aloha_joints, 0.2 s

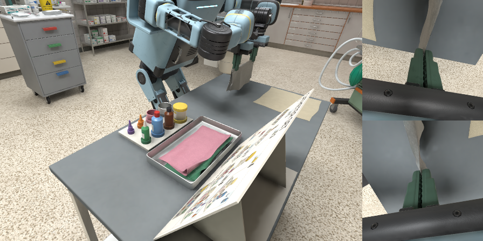R joints 103 13 -85 117 79 -98 14, 342 8 146, 0 0 -100, 100 0 0, 2. L joints 113 54 -95 137 83 -86 -7, 345 201 146, 0 0 -100, -100 1 0, 2. Torso joints 411. Base. Camera 743 -927 472, -51 67 -54, 78 62 3
[1.970, 0.935, -1.658, 2.395, 1.450, -1.509, -0.116, 0.02, 1.790, 0.220, -1.483, 2.049, 1.381, -1.710, 0.239, 0.02, 0.411, 0.000, 0.000, 0.000]

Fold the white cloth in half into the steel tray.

[2.005, 0.842, -1.615, 2.318, 1.519, -1.541, -0.105, 0.01, 1.822, 0.288, -1.440, 2.054, 1.429, -1.729, 0.177, 0.00, 0.411, 0.000, 0.000, 0.000]
